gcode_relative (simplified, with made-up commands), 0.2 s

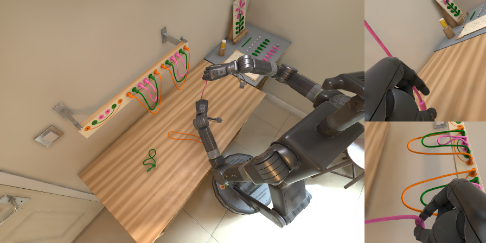R 565 91 332, 71 18 -68, 0 97 26, 3, tips 15 33 124, 16 57 126, 7 44 65, -10 42 58, -21 41 52. L 515 109 111, 32 -37 -87, -68 55 -48, 12, tips 13 -28 124, 15 -65 126, 7 -45 65, -10 -42 57, -22 -41 52. Base. Camera 61 583 1100, 40 -26 -88, -58 -82 -2

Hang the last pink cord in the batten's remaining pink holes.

T1 G91 G1 X0.0 Y0.0 Z0.0 A0.0 B0.0 C0.0 S0.6
T2 G91 G1 X2.6 Y6.1 Z-6.5 A-5.6 B5.4 C0.7 S18.3
T2 M100 (thumb) 1.0 0.1 0.0
T2 M100 (middle) -1.0 1.9 1.8
T2 M100 (ring) 0.1 1.0 4.3
T2 M100 (little) 0.8 3.6 2.1
